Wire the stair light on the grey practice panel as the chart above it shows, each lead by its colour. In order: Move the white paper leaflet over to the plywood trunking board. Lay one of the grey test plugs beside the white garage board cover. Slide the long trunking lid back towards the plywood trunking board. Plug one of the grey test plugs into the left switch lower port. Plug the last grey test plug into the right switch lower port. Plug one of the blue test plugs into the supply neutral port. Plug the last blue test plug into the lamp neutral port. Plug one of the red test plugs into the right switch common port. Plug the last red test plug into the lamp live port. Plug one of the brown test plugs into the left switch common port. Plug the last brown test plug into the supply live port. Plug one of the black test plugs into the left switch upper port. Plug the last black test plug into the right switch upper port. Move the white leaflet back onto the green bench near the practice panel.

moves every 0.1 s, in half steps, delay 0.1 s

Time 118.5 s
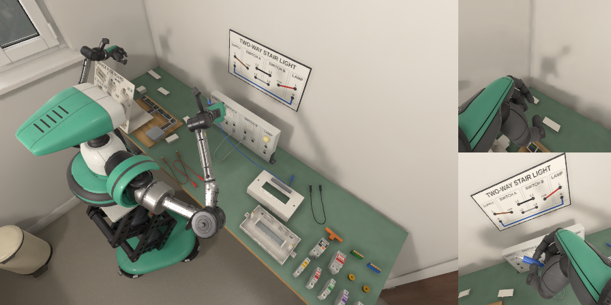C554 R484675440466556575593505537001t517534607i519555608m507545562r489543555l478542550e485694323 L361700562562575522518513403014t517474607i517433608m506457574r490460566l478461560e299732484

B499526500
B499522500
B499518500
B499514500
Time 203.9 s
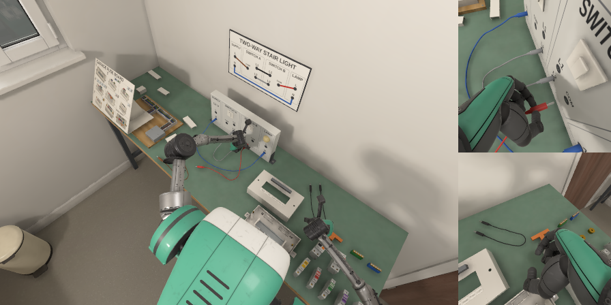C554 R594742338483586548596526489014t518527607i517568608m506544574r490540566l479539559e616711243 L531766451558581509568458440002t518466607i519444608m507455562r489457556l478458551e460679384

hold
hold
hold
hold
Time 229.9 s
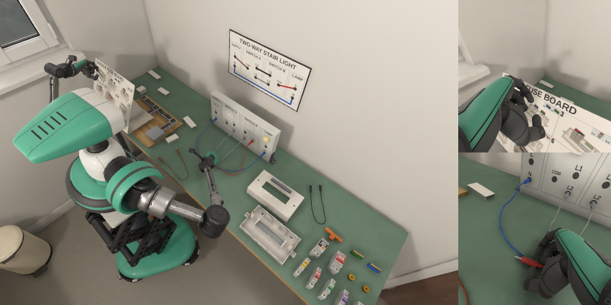C554 R474786442464590524556500583014t518527607i517568608m506544574r490540566l479539559e492718329 L336700524558578524519516403013t517473606i517433607m507457574r490460566l478461560e288737447

R498516501
R500508500
R500504500
hold
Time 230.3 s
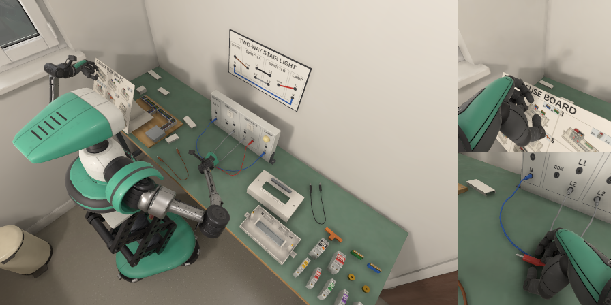C554 R474788442464590525556500583014t518526607i517567608m506544574r490540566l479539559e492719329 L335700524558578524519516403013t517473606i517433607m507457574r490460566l478461560e288737447

hold
R500502500i500499500
R500500500t499503500i500497500
Rt500505500i501495500
Ri501495500
Ri501495500
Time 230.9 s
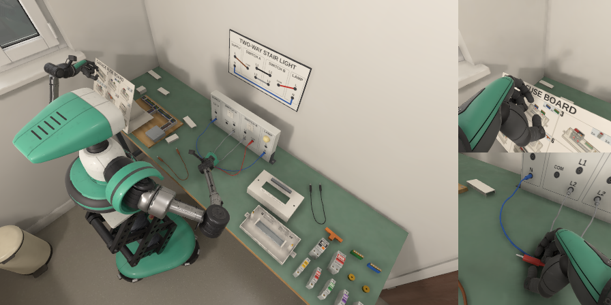C554 R474788442464590525556500583008t518530606i518563608m506544574r490540566l479539559e492719329 L335700524558578524519516403013t517473606i517433607m507457574r490460566l478461560e288737447

Rt500502500i500495500
Ri500495500
Rt499503500i500495500
Rt500503500i501495500
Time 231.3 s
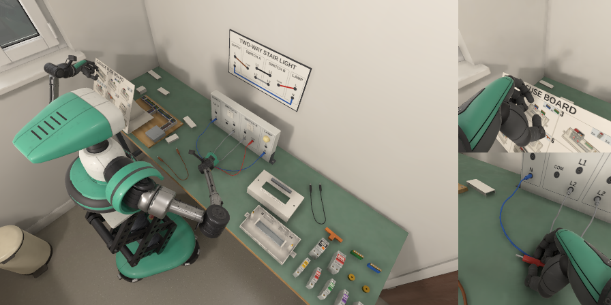C554 R474787442464590525556500583003t518533607i518558608m506544574r490540566l479539559e492719329 L336700524558578524519516403013t517473606i517433607m507457574r490460566l478461560e288737447

Rt500499500i501494500
R498500499t500501499i500497498
Rt500507497i501493496m500500498r500500498l500500499
Rt501512494i502490493m500500497r500500497l500500497
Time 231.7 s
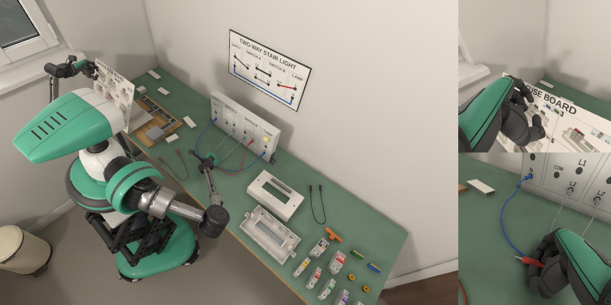C554 R474787442464590525556500583002t518533606i518556609m506544574r490540566l479539559e492719329 L336700524558578524519516403013t517473606i517433607m507457574r490460566l478461560e288737447

Rt501511495m500500497r500500497l501500497
R500494500t500506498i501493496m500500497r500500497
R500488500i501494497m500500497r500500497l501501498
R500478500t500505498m500500497r500500497l501501498
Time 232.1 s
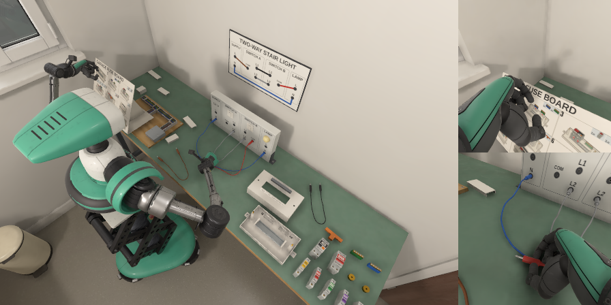C554 R474786442464590525556500583001t518534606i518556609m506544570r490540562l479540556e492719329 L336700524558578524519516403013t517473606i517433607m507457574r490460566l478461560e288737447

R502470499m500500497r500500497l500500498
R500466500i501493496m500500497r500501497l500500498
R500466500
R500478500m500500497r500501498l500501498
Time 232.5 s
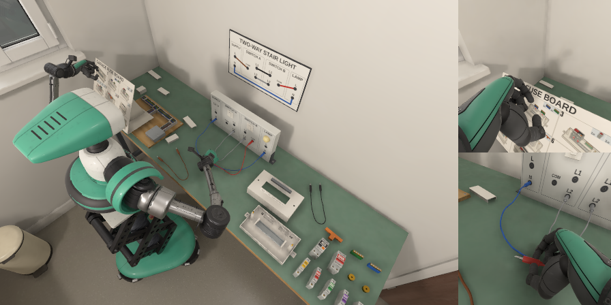C554 R474780442464590525556500583001t517534606i518556609m506544566r490541558l479540553e492716328 L336700524558578524519516403013t517473606i517433607m507457574r490460566l478461560e288737447

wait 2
Rm500501498r499501499l500501499
R500498500
R502488501499510502500
R507476502497520505500r500501499
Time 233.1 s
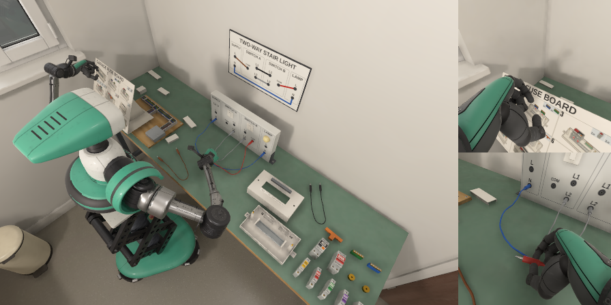C554 R474779442464590525556500583001t517534606i518556609m506545563r490542556l478542551e492716328 L336700524558578524519516403013t517473606i517433607m507457574r490460566l478461560e288737447

R509466504495528505500
R511460503494534508500
R515456502494540510500e506486509
R518456499495542512500t501507497i502492495e505488509
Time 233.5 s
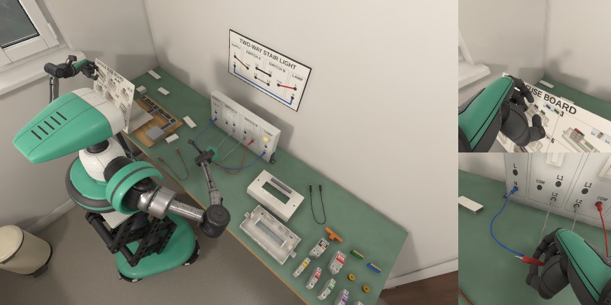C554 R476772443465589529571505570001t517534606i518556609m506545562r490543556l478542551e493716328 L336700524558578524519516403013t517473606i517433607m507457574r490460566l478461560e288737447

R520458497495544512500t501506498i502493496e505492509
R521460494495544512500i501493496
R525460491497542511500
R526462491497542513500
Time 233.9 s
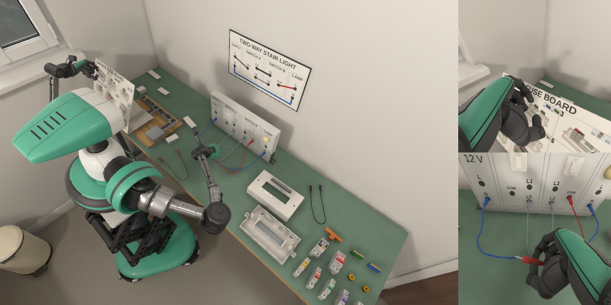C554 R481762442469587538590515540001t518534606i519556609m506545562r490543556l478542551e494713330 L336700524558578524519516403013t517473606i517433607m507457574r490460566l478461560e289737447

R528464488497544513500
R527464486497544513500
R529466484497542513500
R531468483497542511500t501507497i502491495
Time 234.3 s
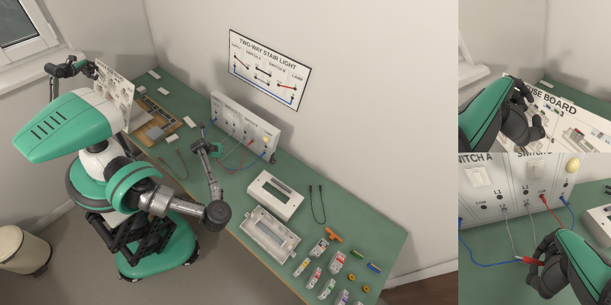C554 R487754440474584547596525509001t518534606i518556609m506545562r490543556l478542551e495712332 L336700524558578524519516403013t517473606i517433607m507457574r490460566l478461560e289737447

R534468480497542511500t500506498i501493496
R535470478499540513500
R539472475499540513500
R542474470499538511500
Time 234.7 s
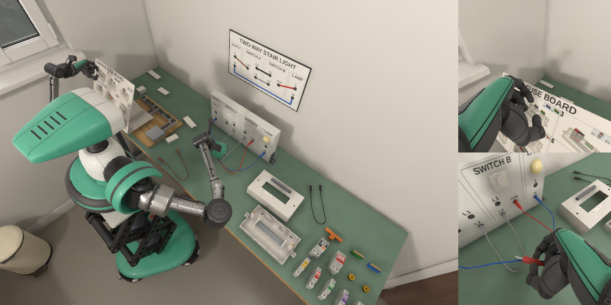C554 R495747436481583553592534479001t517534606i518556609m506545562r490543556l478542551e495710332 L336700524558578524519516403013t517473606i517433607m507457574r490460566l478461560e289737447

R543478468499536511500e501482487
R542482466501532510500
R541486466500526506500
R535492470499520504500
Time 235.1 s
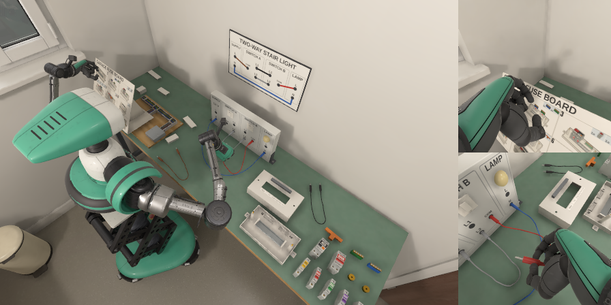C554 R504743429489582557581540457001t517534607i518556609m506545562r490543556l478542551e495707328 L336700524558578524519516403013t517473606i517433607m507457574r490460566l478461560e289737447

R529496476501512504500
R519498480501508502500
R511500489
hold
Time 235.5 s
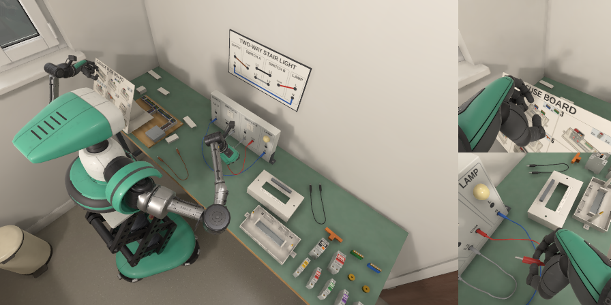C554 R510742424493581557576542450001t517534607i518556609m506545562r490543556l478542551e494706325 L336700524558578524519516403013t517473606i517433607m507457574r490460566l478461560e289737447

hold
hold
hold
R522510504496504495500
R546522510491508490500
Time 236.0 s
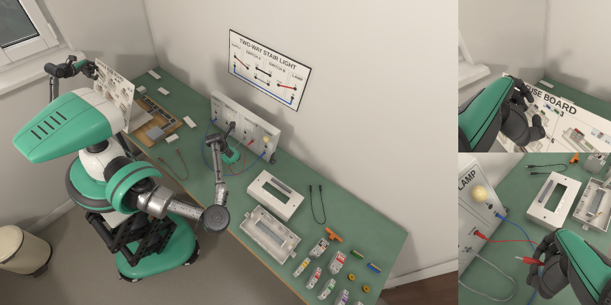C554 R510742424493582557576542450001t517534607i518556609m506545562r490543556l478542551e494706325 L336700524558578524519516403013t517473606i517433607m507457574r490460566l478461560e289737447

R566532513485514483500
R577536516481518476500t501506497
R584540519478522473500t502507496i502492495
R587540522476524471500t501509496i502491495e507516581
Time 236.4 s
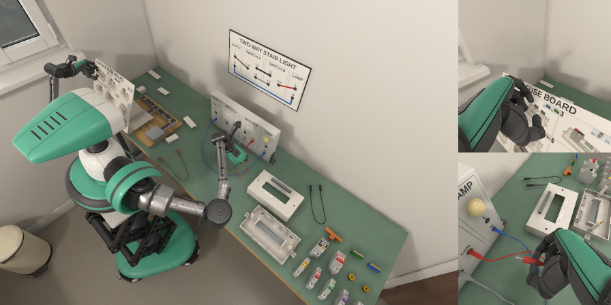C554 R526750427510588547574525438001t517534606i518556609m506545562r490543556l478542551e496711337 L336700524558578524519516403013t517473606i517433607m507457574r490460566l478461560e289737447

R582538527475522476500t501510496i502490494e505510586
R575532531478518481500t501511495i502489493
R559524534486510487500i502488493
R541514530494506491500t502511494
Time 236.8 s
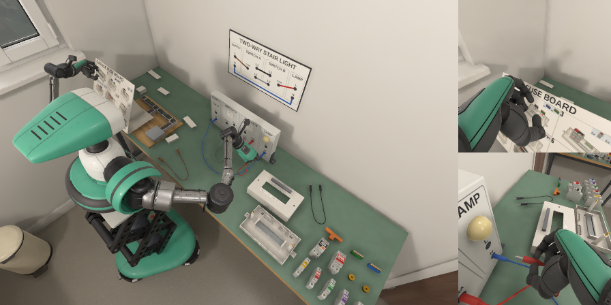C554 R543758432529591529567503426001t517535606i519555608m506545562r490543556l478542551e496713355 L336700524558578524519516403013t517473606i517433607m507457574r490460566l478461560e288737447

R521506517
hold
R500498500t501510495i500490494
Rt500507497i499493496
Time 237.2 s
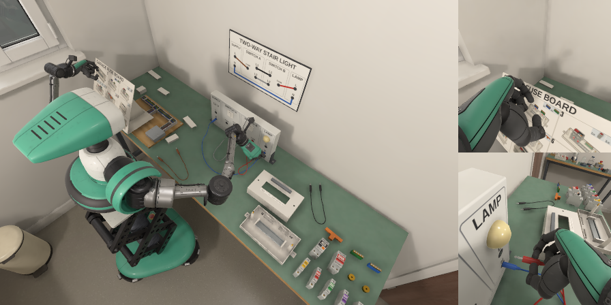C554 R547759435531591527565500424001t518534606i521555609m506545562r490543556l478542551e496713358 L336700524558578524519516403013t517473606i517433607m507457574r490460566l478461560e289737447

Rt501506497i500494497
Rt501506497
R502500501
R506502507500498500500
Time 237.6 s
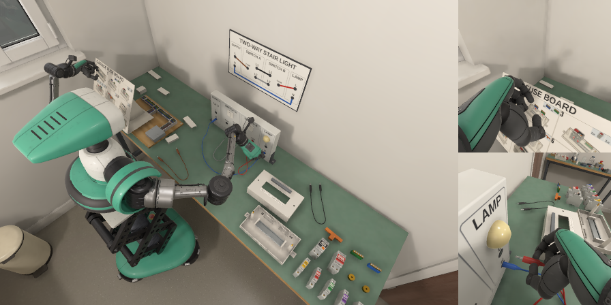C554 R547759435531591527565500424001t518534607i519555609m506545562r490543556l478542551e496713358 L336700524558578524519516403013t517473606i517433607m507457574r490460566l478461560e289737447

R511504511
R514504513500498500500
R514504515500498500500
R512502513
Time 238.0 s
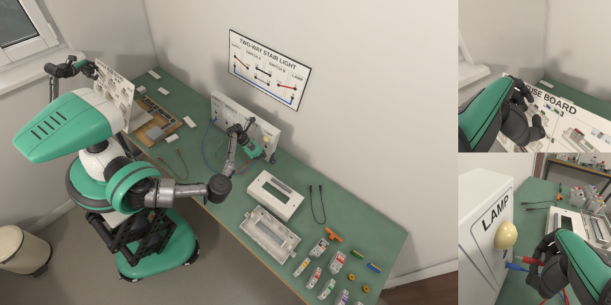C554 R549760437531591527566500425001t518534606i519555609m506545562r490543556l478542551e495713360 L336700524558578524519516403013t517473606i517433607m507457574r490460566l478461560e289737447

R509500512
R508498508
R508498506
R506498507
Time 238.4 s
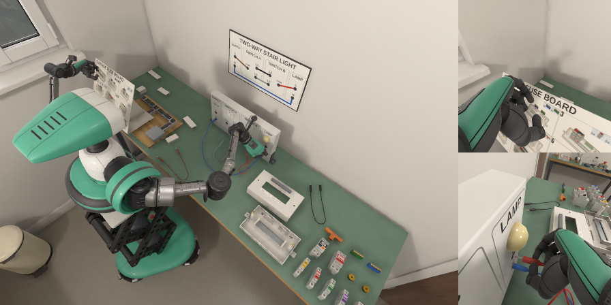C554 R551761439531591527567500426001t518534606i519555609m506545562r490543556l478542551e495713364 L336700524558578524519516403013t517473606i517433607m507457574r490460566l478461560e289737447

R506500507
R506500507
R504498505
R503498503
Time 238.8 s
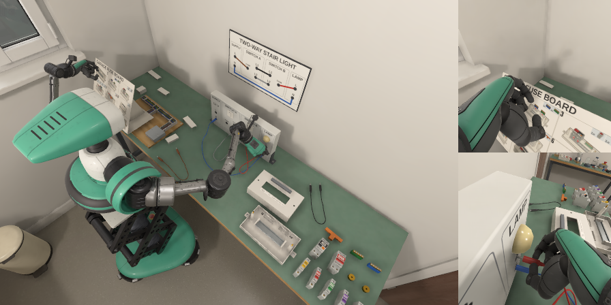C554 R552761441531591527567500425001t517534606i519555609m506545562r490543556l478542551e494713365 L336700524558578524519516403013t517473606i517433607m507457574r490460566l478461560e289737447

Rt501508497i501492496
Rt501509496i501491495
Rt502510495i502490494
Rt503513493i503487492m500500501
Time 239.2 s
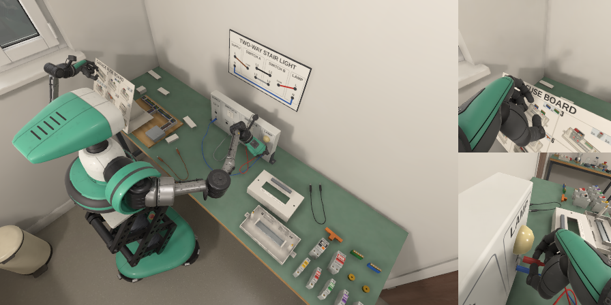C554 R553760441531591528567500425001t517534606i519555609m506545562r490543556l478542551e494713366 L335700524558578524519516403013t517473606i517433607m507457574r490460566l478461560e289737447

R504500507t503521487i503480485r500500501l500500501
R507500511t504526482i503476480
R512498513i506476481
R512498515t505527481r500501499l501500499
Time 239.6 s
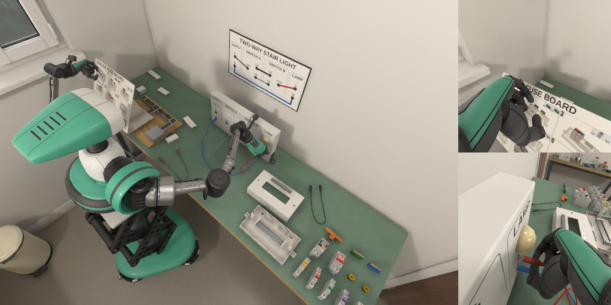C554 R553761441531591528567500425000t516535606i519555608m506545563r490542557l478542552e494713367 L335700524558578524519516403013t517473606i517433607m507457574r490460566l478461560e288737447

R512498513
R514498515t506526482i506475480
R515500517
R515498519
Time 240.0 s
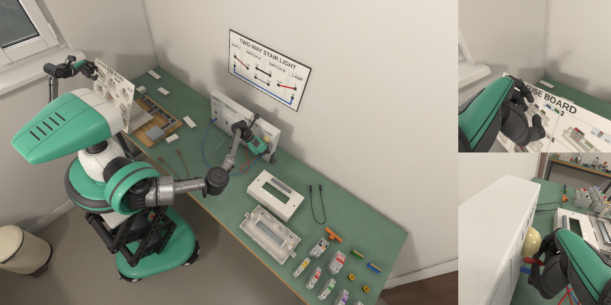C554 R555761443531591527566500425000t514536606i519555608m506545563r490543556l478542551e493713370 L335699523558578524519516403013t517473606i517433607m507457574r490460566l478461560e288737447

hold
hold
hold
R504498505
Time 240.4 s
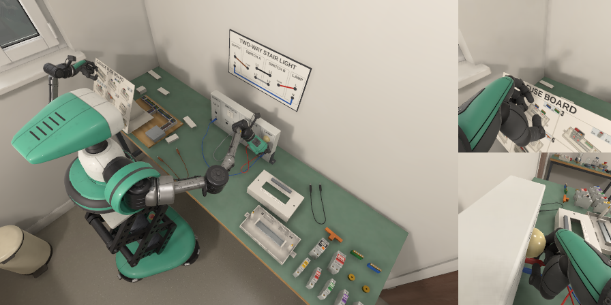C554 R555761443531591527566500425000t513536606i519555608m506545563r490543556l478542551e493713371 L335699523558578524519516403013t517473606i517433607m507457574r490460566l478461560e288737447

R500498500
R498498499500498500500
hold
R498498501
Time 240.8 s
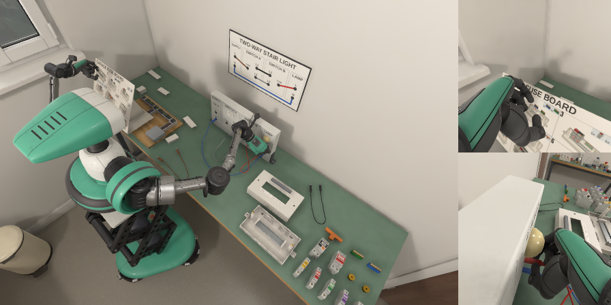C554 R555761443531591528567500426000t515536606i519555608m506545563r490543556l478542551e493713369 L336700524558578524519516403013t517473606i517433607m507457574r490460566l478461560e289737447

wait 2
Rt504520487i504480486
Rt501507496i501492496
Rt500499500i499500500
Rt500499500i500501500
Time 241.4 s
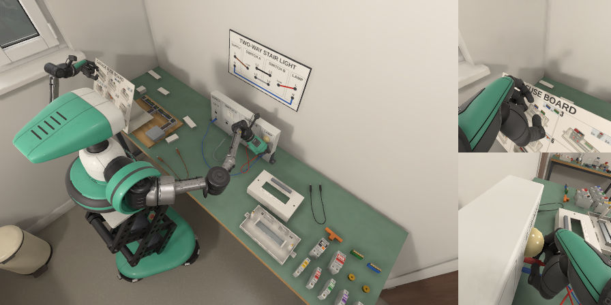C554 R555760443531591528567500426000t515535606i518556609m506545563r490543556l478542551e493713369 L336700524558578524519516403013t517473606i517433607m507457574r490460566l478461560e289737447

Rt500498500i500501500
Rt500498499i500501499
Rt501495500i500506499m500499502r500499501l500499501
Rt501490501i499512498m500499505r500500503
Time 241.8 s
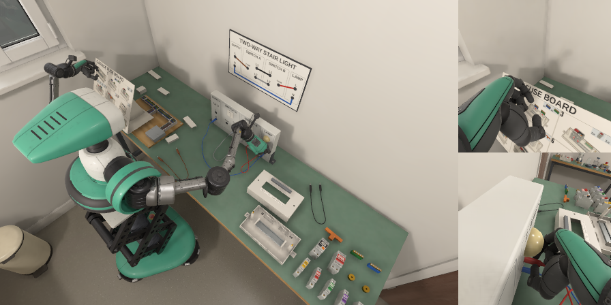C554 R555760443531591528567500426004t515532606i518558609m506545563r490543556l478542551e493713369 L336700524558578524519516403013t517473606i517433607m507457574r490460566l478461560e288737447

Rt502494501i499509499m500500506r500499505l500499504
Rt501499500i499504500m500500506r500497505l500499503
R498496499t501502499m500500505r500498505l501499506
R485480490i500499500m500499504r500499505l500500503e507488481
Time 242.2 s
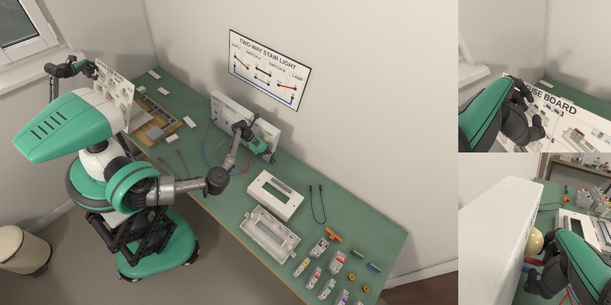C554 R555760443531591528567500426015t516526607i517568608m506544571r490541561l478540554e493713369 L336700524558578524519516403013t517473606i517433607m507457574r490460566l478461560e288737447

R468462480500498500500l500500503e513482465
R444452478500490500500l500500502
R422450482500482500500m500500501l501499502
R404460491500474500500
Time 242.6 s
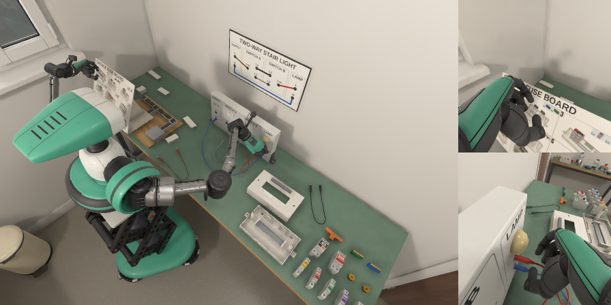C554 R548754440530591529569500428013t517527606i517567608m506543574r490540566l478540558e495711362 L336700524558578524519516403013t517473606i517433607m507457574r490460566l478461560e289737447

R395476502501468502500
R392494509499464502500e504498468
R394506514498462501500e502500477
R395516516500460500500e500506484
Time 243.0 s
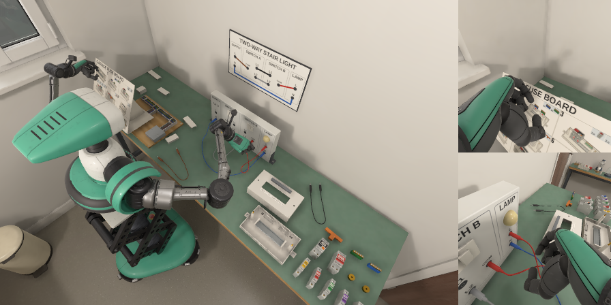C554 R524748441522591536585500448013t517527606i517567608m506543574r490540566l479539559e497710352 L336700524558578524519516403013t517473606i517433607m507457574r490460566l478461560e289737447

R395522518501458502500
R399528517501458502500
R403530516500458500500
R405532516500456500500
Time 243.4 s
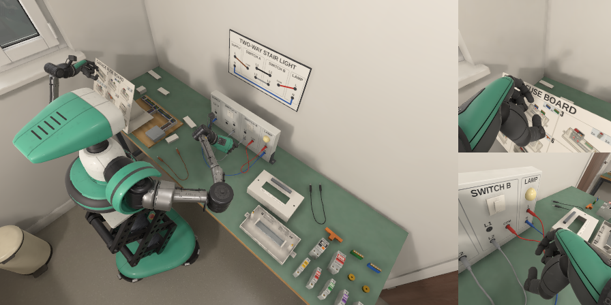C554 R502753445511591541597500475013t517527606i517567608m506543574r490540566l479539559e496713349 L336700524558578524519516403013t517473606i517433607m507457574r490460566l478461560e288737447

R405532516501456502500e496510495
R406532513501456502500e497508497
R405534509500456500500e498512499
R404536505500456500500e496518499
